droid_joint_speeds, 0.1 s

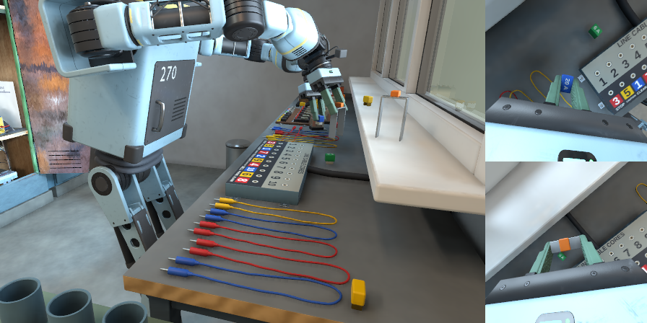R joints 113 -14 -110 58 78 -83 102, 571 71 186, 46 -26 -85, -47 -88 1, 51. L joints 93 59 -88 102 87 -63 -8, 511 277 121, 24 -29 -93, -77 -64 0, 19. Torso joints 495. Base. Camera 559 -946 347, -25 92 -32, 96 26 2

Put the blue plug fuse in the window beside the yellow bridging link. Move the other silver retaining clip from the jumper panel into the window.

[0.37, 0.05, 0.23, -0.02, 0.19, -0.26, -0.21, 0.57, 0.37, -0.22, 0.17, -0.26, 0.25, -0.42, -0.04, 0.86, -0.008, 0.000, 0.000, 0.00]
